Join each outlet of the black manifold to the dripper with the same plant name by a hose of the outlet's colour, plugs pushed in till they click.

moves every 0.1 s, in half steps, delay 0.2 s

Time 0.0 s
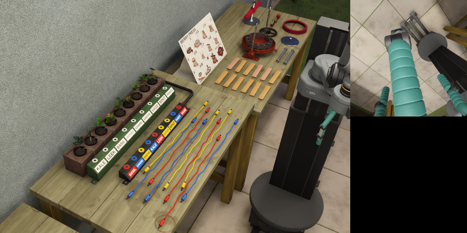C542 R651752512500600500414500550128e673671566

hold
B501500498
B502500493
B504500487
B506500480
B508500473
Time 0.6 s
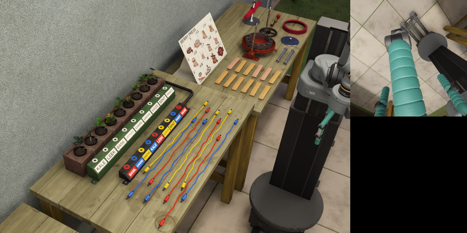C542 R648752512500600500415500552128e671671565

B510500467
B513501461
B515502454
B517502449
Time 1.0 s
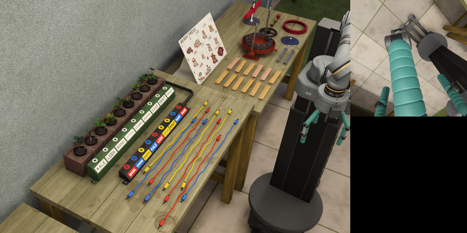C542 R634752513500600500420500560128e662671564

B519503444
B521504439
B523505435
B525508431
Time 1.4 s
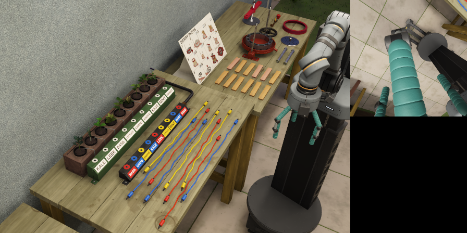C542 R610752516500600500432500573128e646671562

B527510427
B528511425
B528513422
B528516420
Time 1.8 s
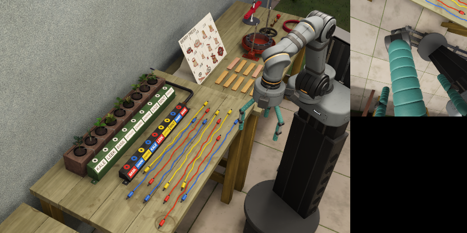C542 R582752524500600500449500586128e627671561

B528519418
B528520417
B526522417
B524524418
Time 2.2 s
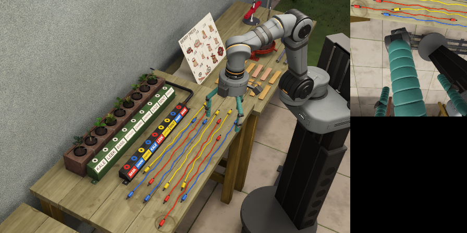C542 R555752538500600500473500596128e608671563

B523525418
B521525419
B519526421
B516526424
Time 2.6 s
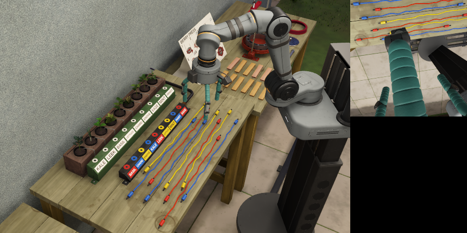C542 R535752557500600500498500600128e592671566

B513525427
B511524429
B509523433
B507521438
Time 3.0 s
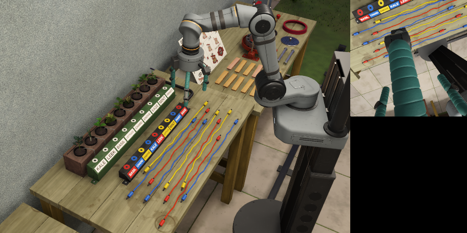C542 R525752575500600500520500598128e583671572

B506520442
B504518447
B502515453
B502513459
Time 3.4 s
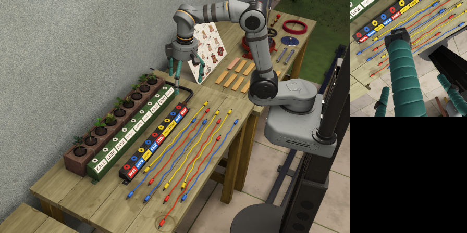C542 R521753591500600500538500593128e578671577

B502511465
B500509471
B500507477
B501504484
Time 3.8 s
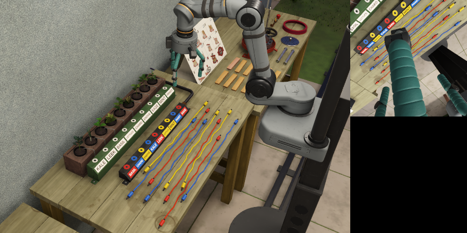C542 R522753601500600500548500588128e577671581

B500501491
hold
hold
hold
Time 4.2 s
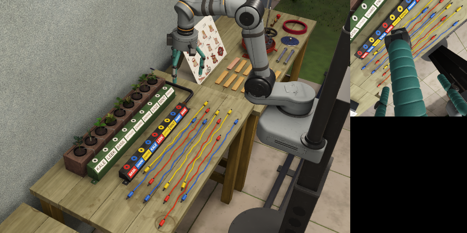C542 R523753605500600500551500586128e577671582

hold
hold
hold
hold
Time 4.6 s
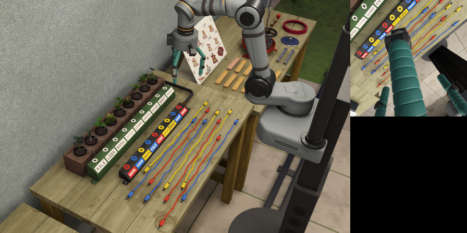C542 R523752604500600500551500586128e577671582

R500504500
R500514500e500514500
R500528500e500530500
R500540500e500540500
R500548500e500542500
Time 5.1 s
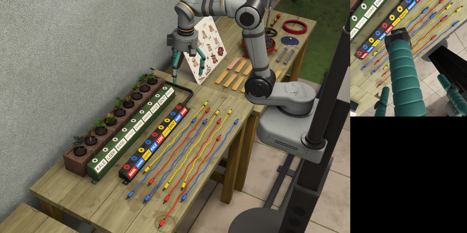C542 R523755605500600500551500586128e577674582

R500550500e500542500
R500544500e500540500
R500540500e500540500
R500538500e500540500
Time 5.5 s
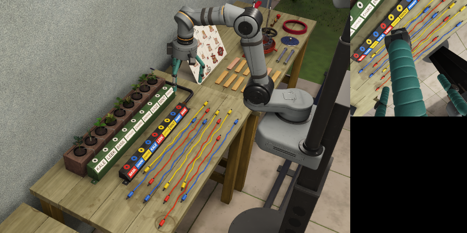C542 R523765605500600500551500586128e577684582

R500538500e500540500
R500540500e500540500
R500540500e500540500
R500540498e500540500
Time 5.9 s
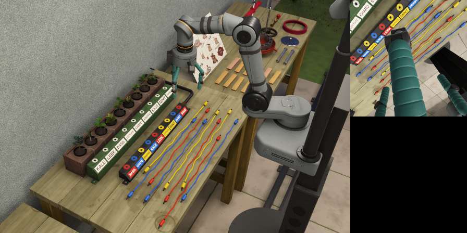C542 R523774605500600500551500586128e577693582

R500540498e500540500
R500540500e500540500
R500538500e500540500
R500534500e500540500
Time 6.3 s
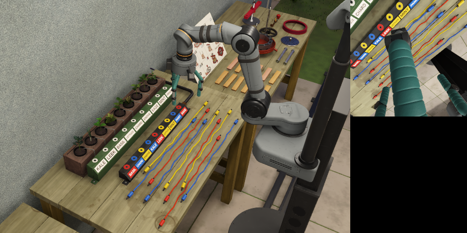C542 R523783604500600500551500586128e577701582

R500524500e502538500
R500512500e500522500
hold
hold
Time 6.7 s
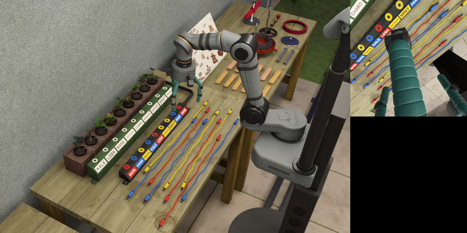C542 R523790604500600500551500586128e577709582

hold
hold
E504500
E522500
E553501
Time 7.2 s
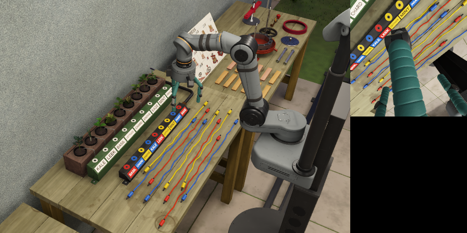C542 R523790604500600500551500586128e577709582

E587501
E614502
E629502
E627502
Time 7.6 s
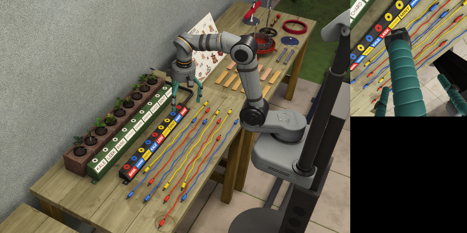C542 R523790604500600500551500586128e577709582

E611501
E581501
hold
hold
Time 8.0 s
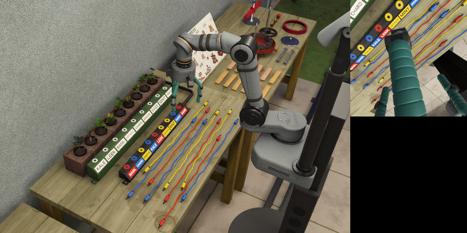C542 R523790604500600500551500586128e577709582

hold
hold
hold
hold
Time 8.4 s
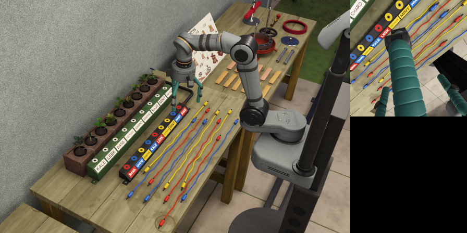C542 R523790604500600500551500586128e577709582

hold
R501502502500494500500
R505504504500488500500
R508508507503478501500
R510510510503468501500
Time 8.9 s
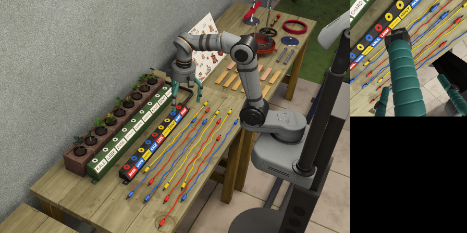C542 R524790605500600500547500588128e577709582

R514512513503460501500
R518514515503452501500
R521516516503446501500
R522518518503444501500
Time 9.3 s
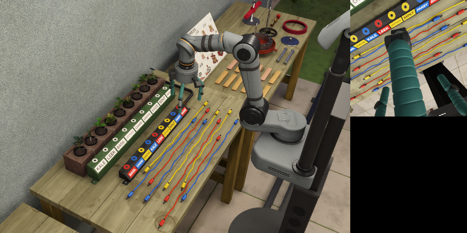C542 R527793607499600502518498598128e581708583

R523518519505446501500
R521516520505446501500
R520516519503444501500
R521518520503444501500
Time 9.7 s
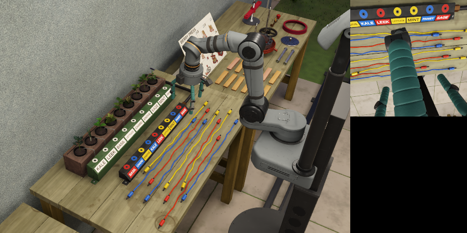C542 R531797611496600505475495597128e586707585

R521518520504444500500
R521516520504444500487
R521518520503446498500
R520522523501448495469
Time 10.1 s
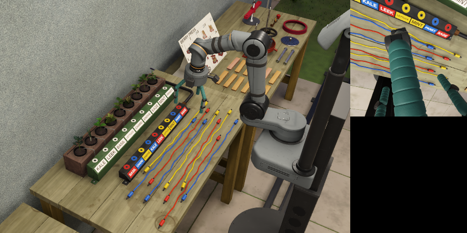C542 R536801616494600505436492577128e590706588

R518524524503450489500
R517528522503452482464
R517532522504454475500
R518534524504458467463
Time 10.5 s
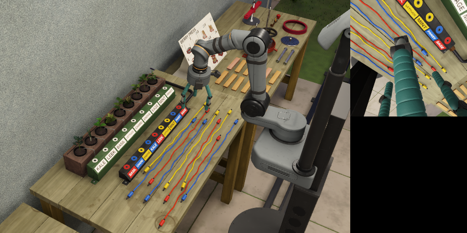C542 R540806621500600506411497546098e588707594

R518538524507460464500
R517540525507460461464
R517540522507460461500
R517540522507462461464
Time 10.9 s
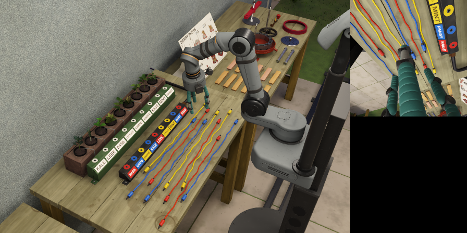C542 R545814626524596513404522516061e573712598

R517540522509462460500
R517542525509460460500
R519542526507460461500
R524542530507462464500
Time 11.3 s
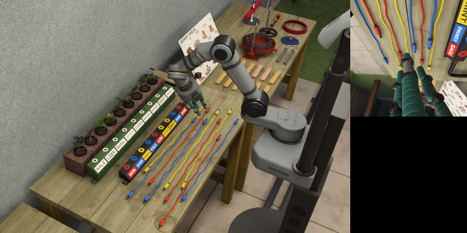C542 R548824632546584529414550490026e556721598

R529544534507464464500
R534546538507464464500
R537546543506464466500
R539544544506468471500
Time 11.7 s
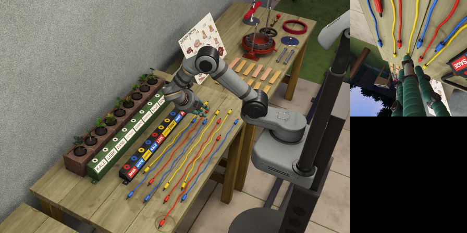C542 R555833639558567547438573472025e542734597

R537538541505474476500
R529532534502478480500
R520522523503484485500
R512514514502490492500
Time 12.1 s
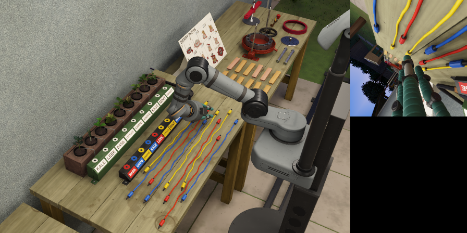C542 R563842648558553561461585463025e535746599

R506506506501496497500
hold
R500500500500500500500
hold
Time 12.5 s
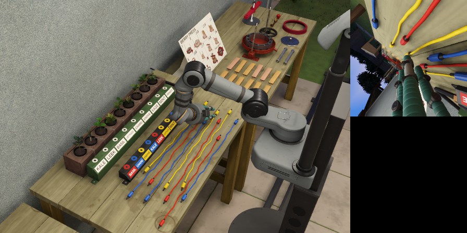C542 R564844650558550565467587463025e534749599

R502500499
R507502505501500502500
R511504512502498503500
R522508522503496505500
R529512530507496508500
R531516530507496508500
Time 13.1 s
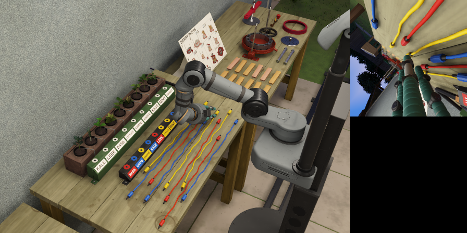C542 R566845652556550566466586463025e535750601

R526518524503496505500
R517518518502498503500
R510518513501498502500
R504514507
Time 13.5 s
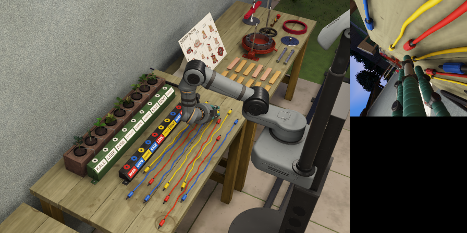C542 R573848658552550569463586466025e535753606

R505510504500500500481
R503510505
R500510507
hold
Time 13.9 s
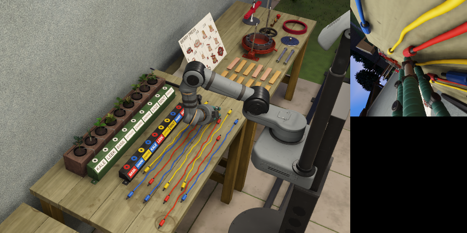C542 R574850658551550570463586466024e535755606

R500510507
hold
hold
hold
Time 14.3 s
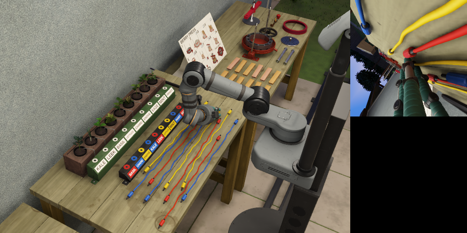C542 R574850658552550570463586466017e534755607

hold
hold
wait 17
R499502510499500503500
R498494508499500505500
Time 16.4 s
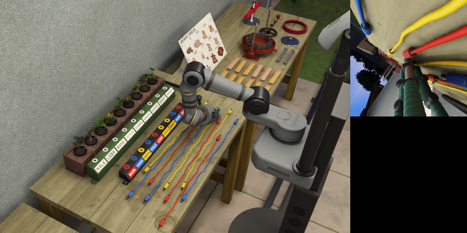C542 R574850658552550570463586466017e535755607

R496480505498502508500
R491466496497506511500
R481458490497512523500
R470454488495516535500
